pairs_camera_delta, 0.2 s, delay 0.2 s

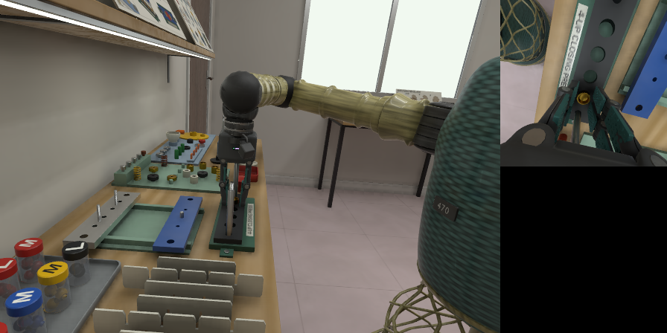R -37 65 696, -8 95 31, -100 -8 -2, 28. Base. Camera 315, 7 -95 -30

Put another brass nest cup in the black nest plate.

position x=+0 y=-4 z=-2 rotation rx=+0.0 ry=+0.0 rz=+0.0 grip=-1
